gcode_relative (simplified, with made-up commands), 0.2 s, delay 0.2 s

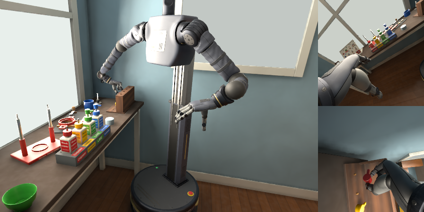R 42 -580 864, -5 54 -84, -98 12 14, 8, tips 15 31 124, 16 63 125, 6 45 63, -10 42 56, -22 42 51. L 290 431 1015, 18 -19 -96, -65 72 -26, 96, tips 15 12 123, 21 -106 124, 4 -106 125, -13 -107 122, -28 -104 102. Base. Camera 904 925 1362, -62 -71 -33, -76 65 4

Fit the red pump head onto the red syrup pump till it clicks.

T1 G91 G1 X8.9 Y-1.3 Z28.4 A-0.6 B0.2 C1.0 S0.0
